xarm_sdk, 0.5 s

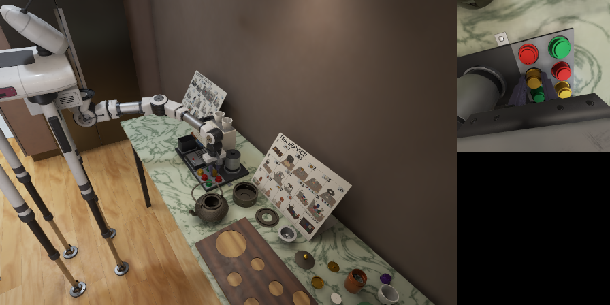R 704 -467 49, 0 0 -100, -100 2 0, 29. Base. Camera 184 -1313 964, 46 64 -62, 83 -55 4
arm.set_servo_cartesian([703.8, -467.0, 49.4, 180.0, -0.3, -91.2])
arm.set_gripper_position(225)
base.move(0.0, 0.0, 0.0)

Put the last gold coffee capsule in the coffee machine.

arm.set_servo_cartesian([703.5, -467.4, 41.0, 180.0, -0.4, -91.2])
arm.set_gripper_position(341)
base.move(0.1, -0.2, 0.0)
